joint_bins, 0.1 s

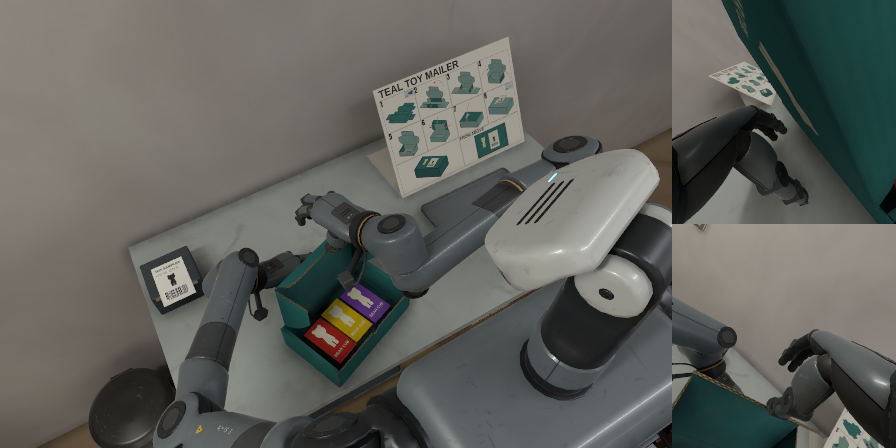R joints 59 43 -79 129 0 -82 90, 505 50 319, 43 11 -89, 87 21 45, 52, tips 16 12 123, 27 80 125, 6 81 125, -13 40 67. L joints 38 39 -50 75 105 -49 -64, 573 84 55, -2 -28 -96, -25 93 -27, 85, tips 17 4 124, 28 -97 125, 6 -97 125, -13 -41 67. Torso joints 748. Base. Camera -31 251 1074, 56 -25 -79, -48 -87 -7

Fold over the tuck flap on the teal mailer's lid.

134 122 136 112 158 133 117 138 128 128 128 128 128 128 128 128 128 128 128 128 128 127 128 127 128 128 127 227 128 128 128 128 128 128 128 128 128 128 128 128 129 128 128 128
